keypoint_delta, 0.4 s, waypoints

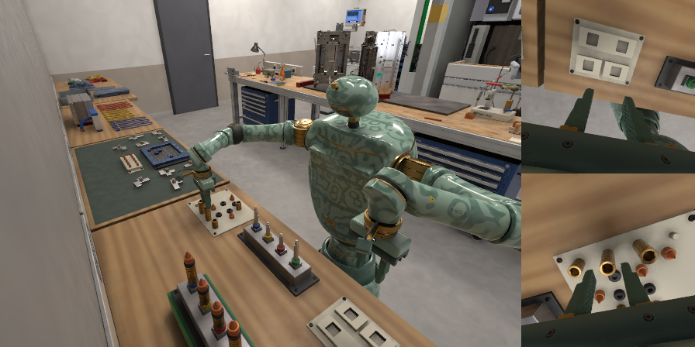R -229 617 896, 0 100 -1, -50 1 86, 36. L 234 491 437, 0 100 1, -58 -1 82, 40. Base. Camera 700, -1 48 88, 100 2 0

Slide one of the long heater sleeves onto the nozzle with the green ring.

R500535499 L500500500 B500500500
